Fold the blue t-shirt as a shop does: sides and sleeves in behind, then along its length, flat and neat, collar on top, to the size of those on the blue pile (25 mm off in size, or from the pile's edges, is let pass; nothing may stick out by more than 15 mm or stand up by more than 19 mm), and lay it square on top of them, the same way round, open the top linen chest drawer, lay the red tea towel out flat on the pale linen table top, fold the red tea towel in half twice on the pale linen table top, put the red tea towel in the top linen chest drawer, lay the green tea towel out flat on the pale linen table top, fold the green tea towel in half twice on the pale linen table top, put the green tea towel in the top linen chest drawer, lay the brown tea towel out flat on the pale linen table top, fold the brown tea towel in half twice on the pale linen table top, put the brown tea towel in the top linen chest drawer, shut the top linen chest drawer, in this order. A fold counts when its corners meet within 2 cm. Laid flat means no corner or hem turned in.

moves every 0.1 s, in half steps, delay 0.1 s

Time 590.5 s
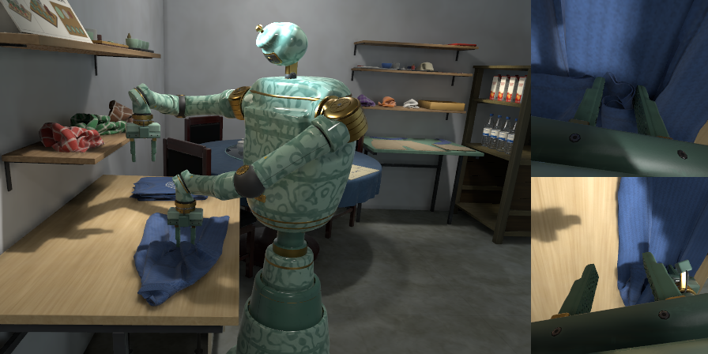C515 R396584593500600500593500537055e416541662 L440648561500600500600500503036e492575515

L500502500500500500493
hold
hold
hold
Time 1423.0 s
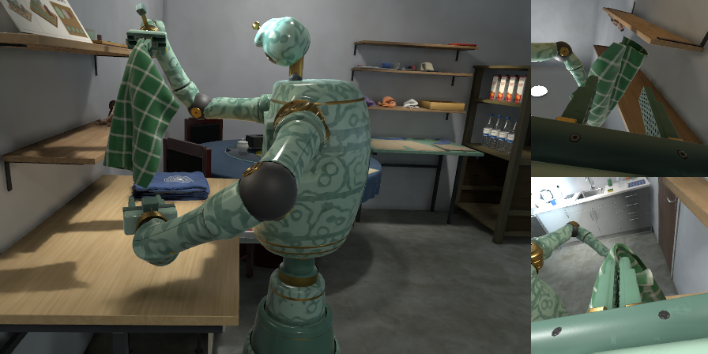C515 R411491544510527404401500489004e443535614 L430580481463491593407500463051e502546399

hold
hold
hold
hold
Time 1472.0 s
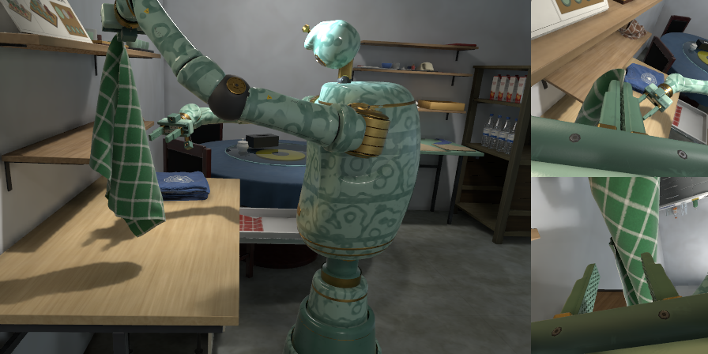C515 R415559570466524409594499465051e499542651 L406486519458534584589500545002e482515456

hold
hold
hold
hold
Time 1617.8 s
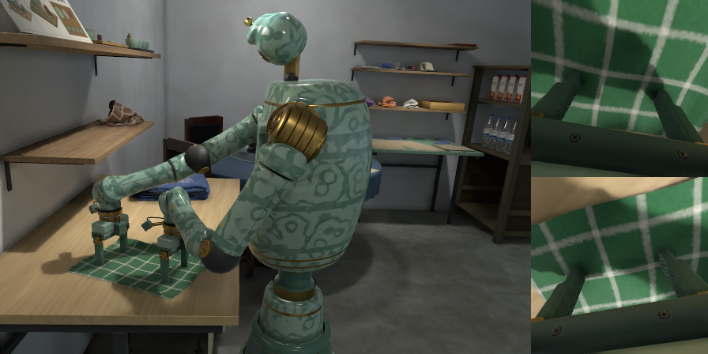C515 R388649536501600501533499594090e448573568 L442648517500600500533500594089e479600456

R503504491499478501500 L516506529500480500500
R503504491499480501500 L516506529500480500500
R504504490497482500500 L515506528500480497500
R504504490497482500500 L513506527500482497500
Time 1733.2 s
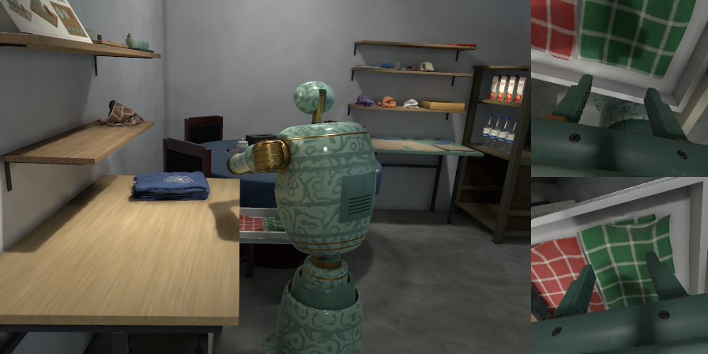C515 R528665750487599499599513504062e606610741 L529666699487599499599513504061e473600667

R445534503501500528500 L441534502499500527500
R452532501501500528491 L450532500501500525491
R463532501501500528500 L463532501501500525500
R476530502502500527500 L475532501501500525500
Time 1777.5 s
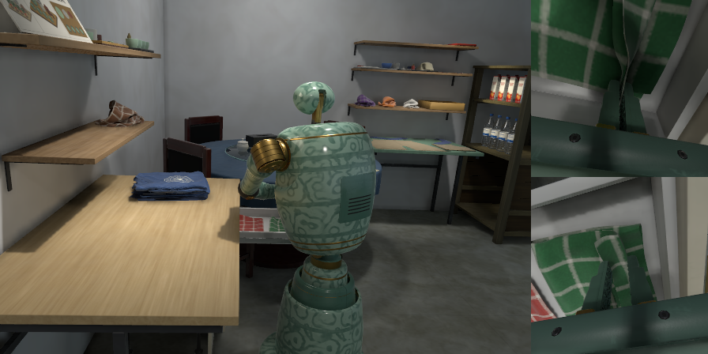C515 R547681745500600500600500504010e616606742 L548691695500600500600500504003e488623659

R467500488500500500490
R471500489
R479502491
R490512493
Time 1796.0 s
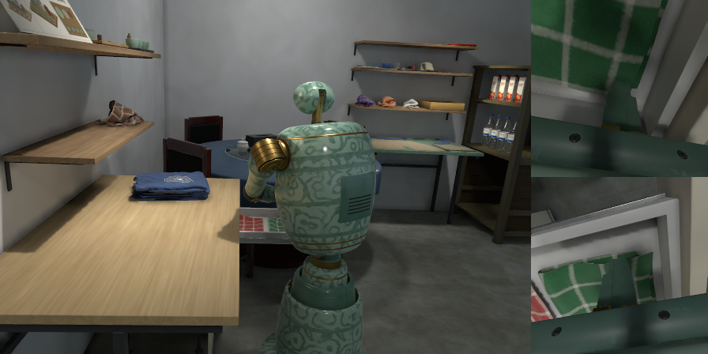C515 R548684755500600500600500504000e615606742 L555694695500600500600500504000e494626658

R504520504
R501522501
R501520499
R501512499
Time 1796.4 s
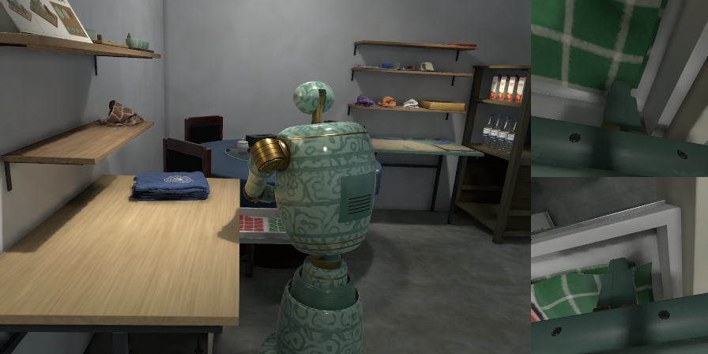C515 R549689756500600500600500504000e615608741 L555694695500600500600500504000e494626658

hold
hold
hold
R494510497
R489520495
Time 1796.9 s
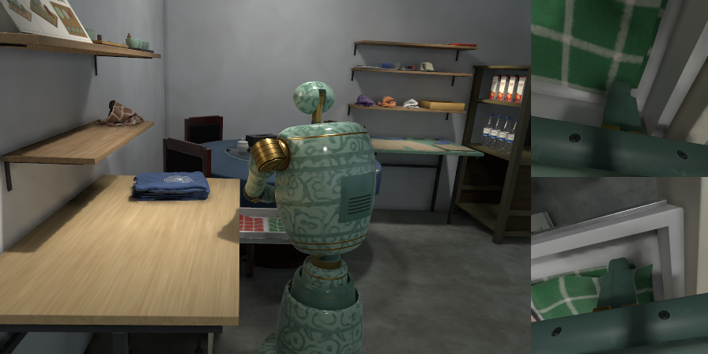C515 R549690756500600500600500504000e614609741 L555694695500600500600500504000e494626658

R490520493
R496512496
R500508497
R501508499
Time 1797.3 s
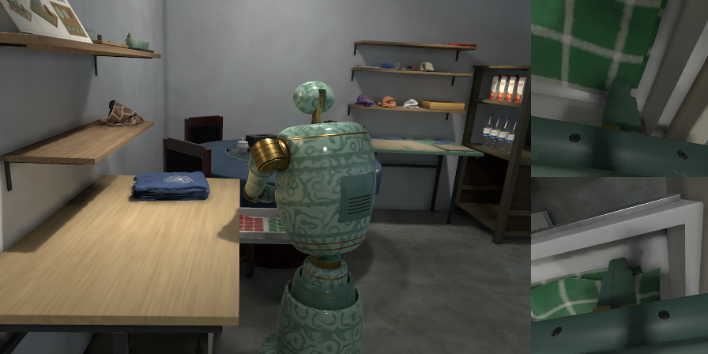C515 R547693755500600500600500504000e612611740 L555694695500600500600500504000e494626658

R501506499
hold
hold
hold
R506498500
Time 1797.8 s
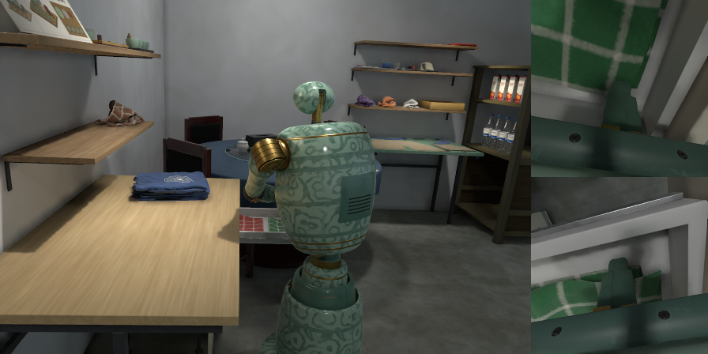C515 R547694755500600500600500504000e612611740 L555694695500600500600500504000e494626658

R508498500
R510500501
R510500501
R510500498
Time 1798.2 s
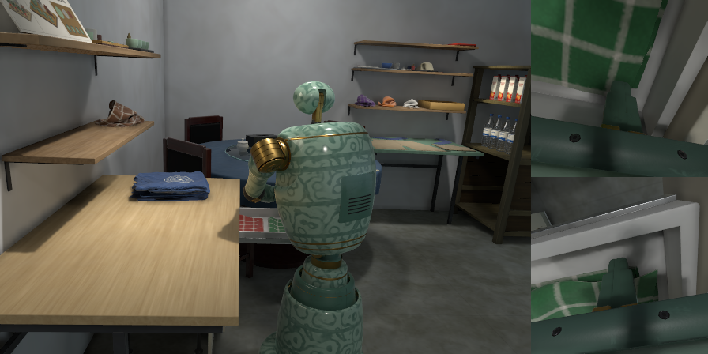C515 R549694755500600500600500504000e614611740 L555694695500600500600500504000e494626658

R510500498
R510500501
R510496501
R507484501
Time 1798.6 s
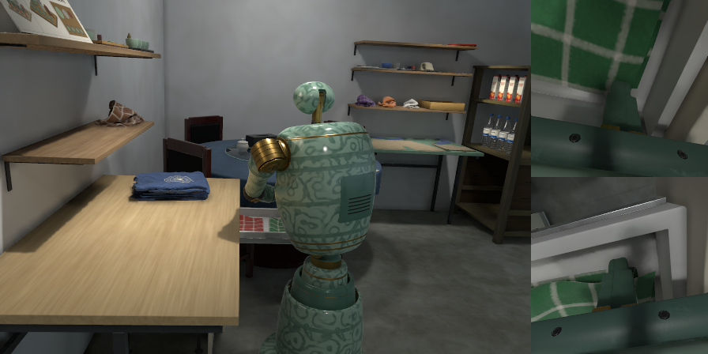C515 R551694755500600500600500504000e616610740 L555694695500600500600500504000e494626658

R501470501500500500520
R489462497
R480460492500500500540
R476462488
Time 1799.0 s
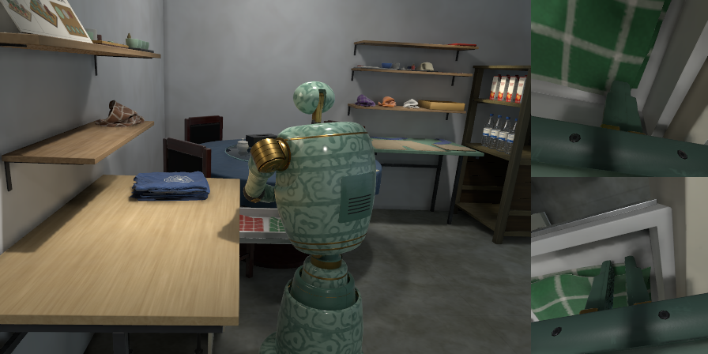C515 R550688755500600500600500504034e616607741 L555694695500600500600500504000e494626658

R476462488500500500520
R476462488
R476464488
R484478491
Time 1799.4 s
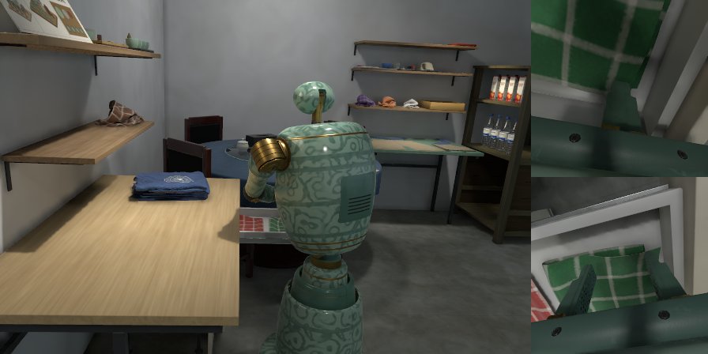C515 R545680752500600500600500504060e614605743 L555694695500600500600500504000e494626658

hold
R500498500
hold
R500502500
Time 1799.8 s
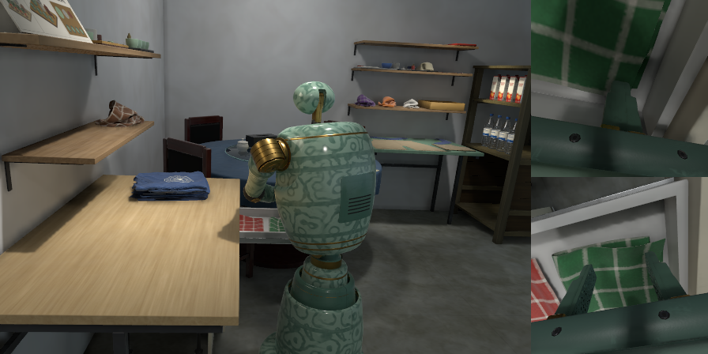C515 R543678752500600500600500504060e613605743 L555694695500600500600500504000e494626658

R497514503500494500500
R492528506500488500503
R490534507500484503500
R492534506500484503503
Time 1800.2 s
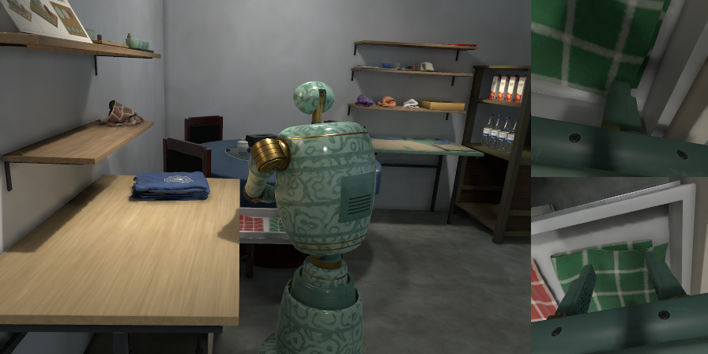C515 R542682753500600500600500509063e611607742 L555694695500600500600500504000e494626658

R496532504500484503500
R496530502500486503500
R499532499
R500528500501498501500
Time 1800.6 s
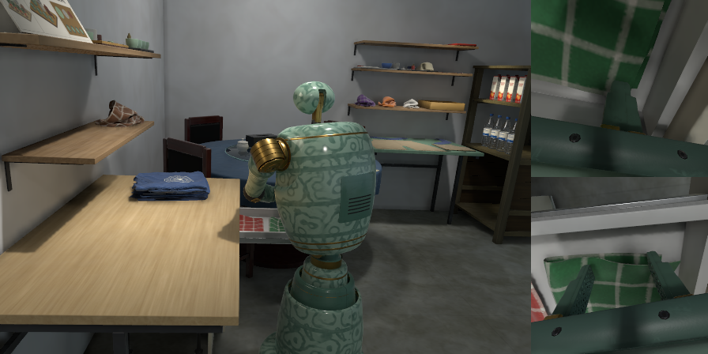C515 R541690753498600499598502520064e609611740 L555694695500600500600500504000e494626658

R500522497
R501514496
R500508497
R500504497
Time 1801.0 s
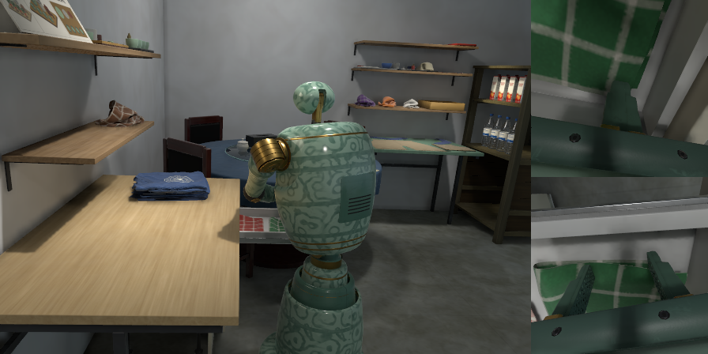C515 R541694753497600499598503520064e609613740 L555694695500600500600500504000e494626658

hold
hold
hold
R497500500500502500504
R494500500500502500509
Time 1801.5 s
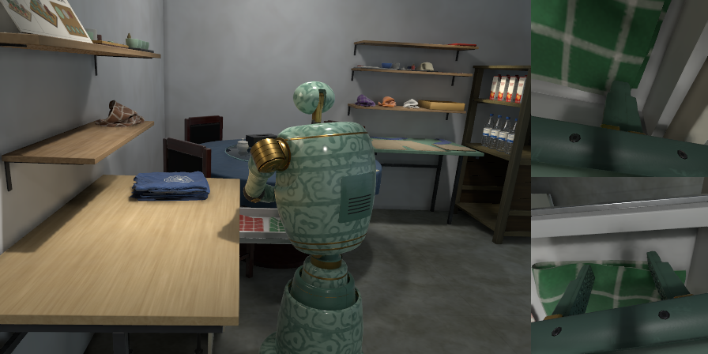C515 R541694753498600499598502520064e608613740 L555694695500600500600500504000e494626658

R494500500500504500500
R496500502500504500505
R494500500500504500500
R494500500500504500504
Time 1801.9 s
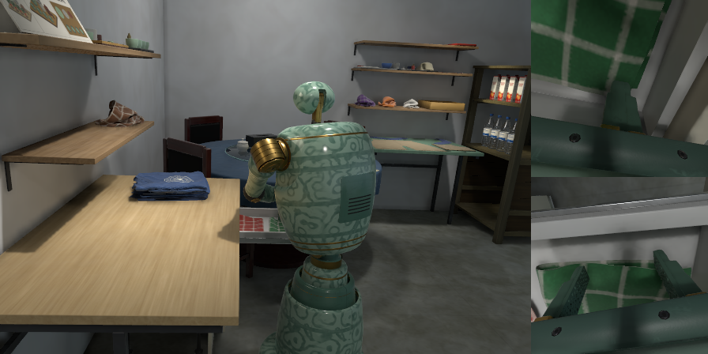C515 R540694753498600499598502518079e607613740 L555694695500600500600500504000e494626658

R494500500500504500500
R494500500500504500505
R493500499501504501500
R494500500501504501500
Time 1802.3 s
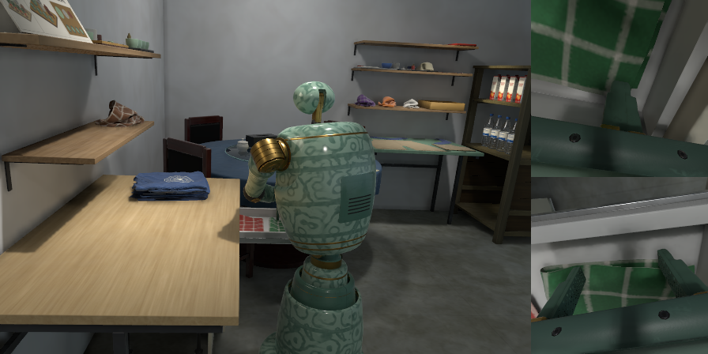C515 R539694753499600500599501515088e606613739 L555694695500600500600500504000e494626658

hold
hold
hold
R499502499499498499500
R499502499500496497500
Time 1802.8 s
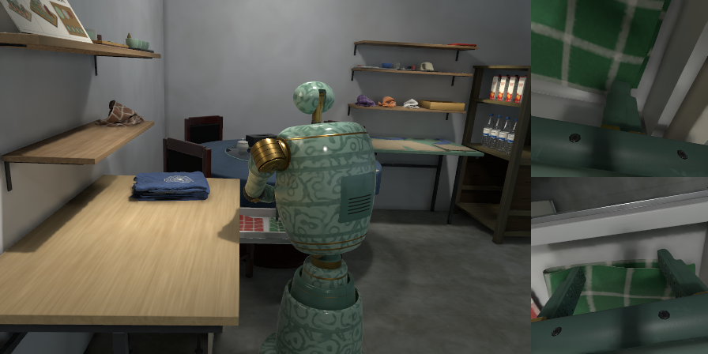C515 R538694753498600500599502514088e605613739 L555694695500600500600500504000e494626658

R500502500
R500502500500500500504
R499502499
R496502499500500500505
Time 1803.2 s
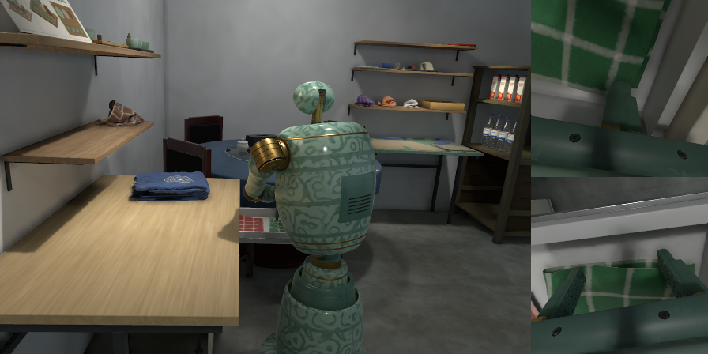C515 R538694753500600500599500515091e604613739 L555694695500600500600500504000e494626658

R496502499
R496502499501502501505
R494502500
R493502499500502500504
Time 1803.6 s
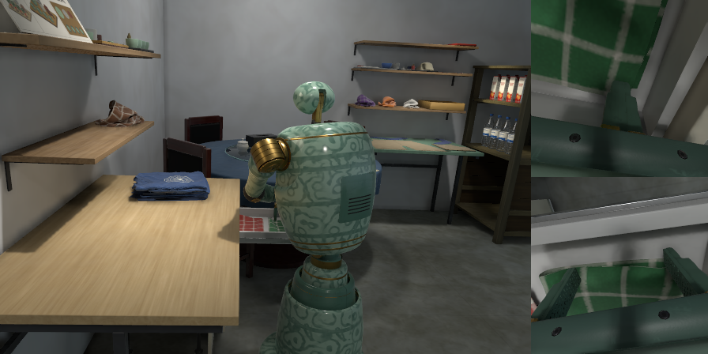C515 R537694753500600500599500514100e603613739 L555694695500600500600500504000e494626658

hold
R496502499500500500504
R496502499
R494502500499502501500
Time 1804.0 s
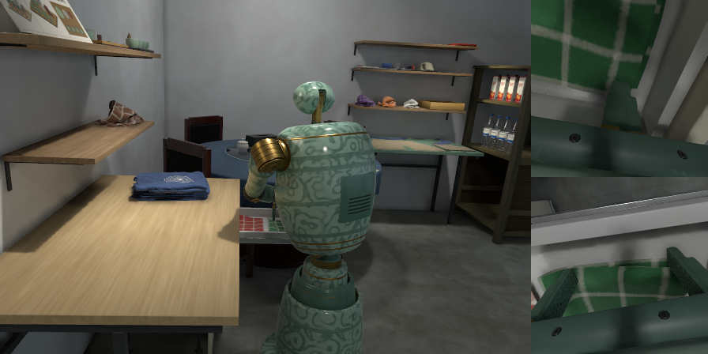C515 R536694753500600500599500514108e602614739 L555694695500600500600500504000e494626658

hold
hold
R499502499501500501500
hold
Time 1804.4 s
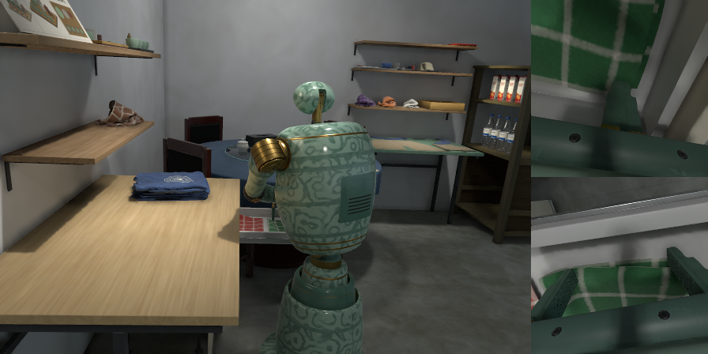C515 R536694753500600499599500513108e602614739 L555694695500600500600500504000e494626658

hold
R500498500e500492506 L500498500
R500492500e500490506 L500492500
R500484500 L499484499
